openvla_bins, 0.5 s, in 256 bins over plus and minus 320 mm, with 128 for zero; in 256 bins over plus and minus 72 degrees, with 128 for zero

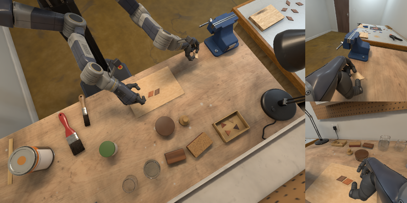R -49 -39 714, 57 -9 82, 49 83 -25, 19, tips 17 23 106, 17 71 107, 6 44 74, -10 40 66, -21 39 59. L 224 -240 788, 55 53 64, -51 82 -25, 12, tips 18 -27 107, 18 -62 108, 6 -44 65, -10 -42 57, -22 -41 52. Camera 1623, 1 -29 -96

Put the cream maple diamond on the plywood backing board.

97 140 119 130 131 127 53 128 128 128 128 128 128 128 128 128 128 128 128 128 128 128 85 158 118 124 144 169 0 128 129 128 128 128 128 128 128 127 128 128 128 128 128 128
